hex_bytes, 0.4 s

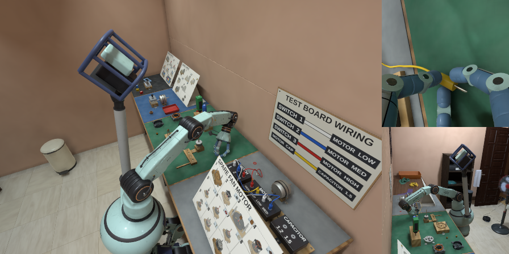R 98 882 881, -36 74 -58, 39 68 63, 15, tips 0 -13 143, 15 6 144, -15 6 144. Base. Camera 899, -5 59 80, 100 9 0

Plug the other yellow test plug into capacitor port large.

8077B0780800800800E4B800800800800800800800800800800800800
